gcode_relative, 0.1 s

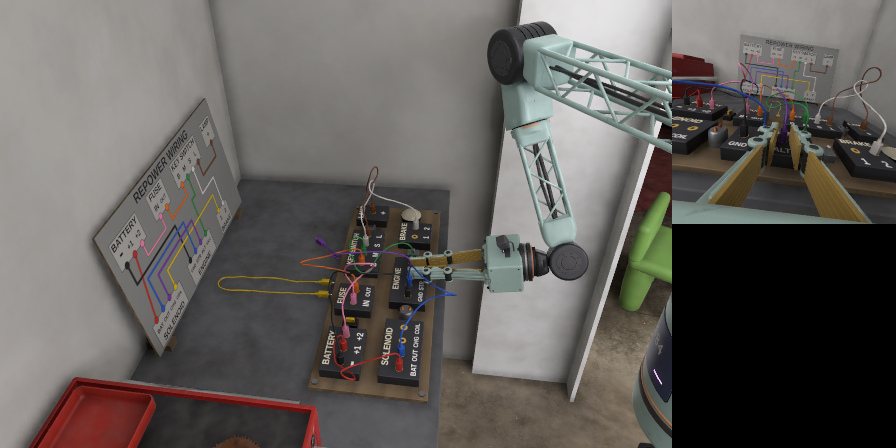R 570 -335 61, 98 0 -17, 0 -100 0, 23. Base. Camera 528 738 1027, 17 -77 -61, -98 -18 -6

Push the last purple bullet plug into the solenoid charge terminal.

G91 G1 X-12.0 Y0.3 Z4.1
